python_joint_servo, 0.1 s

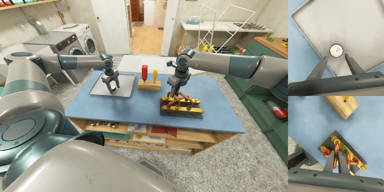R joints 95 7 -100 89 -85 80 22, 589 68 134, 1 0 -100, 86 -50 1, 15. L joints 83 76 -100 103 -96 74 116, 509 528 35, 0 0 -100, 100 -4 0, 72. Torso joints 777. Base. Head 28 49. Camera 123 39 618, 57 31 -76, 48 -88 0
right.servo_j([1.665, 0.118, -1.751, 1.550, -1.488, 1.401, 0.376])
right.gripper.move(0.015)
left.servo_j([1.448, 1.324, -1.740, 1.792, -1.670, 1.295, 2.017])
left.gripper.move(0.072)
torso.move(0.777)
base.move(0.000, 0.000, 0.000)
head.move(0.496, 0.860)

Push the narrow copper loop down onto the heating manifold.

right.servo_j([1.661, 0.116, -1.753, 1.547, -1.491, 1.398, 0.375])
right.gripper.move(0.000)
left.servo_j([1.443, 1.331, -1.731, 1.727, -1.652, 1.292, 1.942])
